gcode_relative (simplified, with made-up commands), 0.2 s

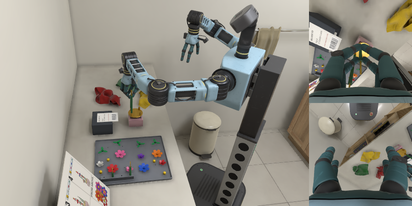R 344 -51 1189, 0 0 -100, 0 100 0, 112, tips 19 -66 131, 19 66 131, -19 66 131, -19 -66 131. L 540 275 1017, 0 0 -100, -33 -94 0, 0, tips 19 7 130, 19 -5 130, -19 -10 131, -19 11 131. Base. Camera -180 1256 1855, 40 -70 -59, -85 -53 6

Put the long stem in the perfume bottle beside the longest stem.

T2 G91 G1 X-0.1 Y0.3 Z11.3 A0.0 B0.0 C0.0 S16.0
T2 M100 (thumb) 0.0 15.3 3.0
T2 M100 (index) 0.0 -21.0 5.0
T2 M100 (middle) 0.0 -17.1 4.0
T2 M100 (ring) 0.0 17.1 4.0
